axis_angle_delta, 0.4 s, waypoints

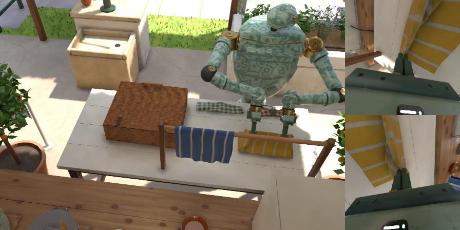R 507 -61 111, 52 1 -85, 85 -1 52, 2. L 512 108 110, 58 0 -82, -82 -1 -58, 2. Base. Camera 1700 -346 1474, -68 -10 -73, -14 99 0

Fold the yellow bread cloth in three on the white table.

right position: -2.9 0.0 -2.9; rotation: -0.17 0.99 0.00 2.1; gripper: 0.3
left position: -2.8 0.0 -2.9; rotation: -0.10 0.99 0.02 1.3; gripper: 0.3
base: 0.0 0.0 0.0
